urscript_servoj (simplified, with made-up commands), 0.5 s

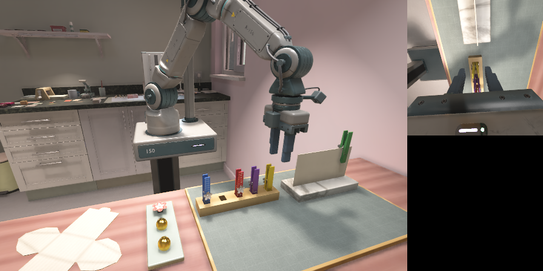R joints -38 33 -11 95 8 53 113, 526 264 144, 0 0 -100, 100 1 0, 40. Torso joints 539. Base. Camera 925 -54 363, -91 25 -33, 27 96 -1
servoj([-0.6568, 0.5706, -0.1963, 1.6601, 0.1382, 0.9256, 1.9646])
rq_move(163)
set_torso([0.539])
set_base([0.000, 0.000, 0.0000])

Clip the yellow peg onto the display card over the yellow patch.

servoj([-0.6248, 0.5557, -0.2011, 1.7154, 0.1394, 0.8879, 1.9224])
set_base([0.000, 0.000, 0.0001])
